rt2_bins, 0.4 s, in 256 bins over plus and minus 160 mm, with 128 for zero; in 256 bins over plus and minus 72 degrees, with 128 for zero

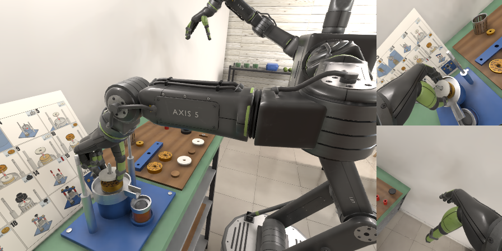R 548 -220 415, 0 0 -100, 100 0 0, 96, tips 15 -12 123, 21 106 124, 4 106 125, -13 107 122, -28 104 102. L 496 526 121, -2 -1 -100, -100 8 2, 43, tips 15 -15 124, 23 -74 126, 6 -72 125, -10 -43 56, -22 -41 51. Base. Camera 193 816 416, 32 -85 -41, -93 -37 4

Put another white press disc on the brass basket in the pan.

0 128 128 128 128 128 128 0 128 128 128 128 128 128 128 128 128 128 128 128 128 128 128 128 128 115 128 128 128 182 128 128 128 128 128 128 128 128 128 128 128 128 128 128 128 128 128 128
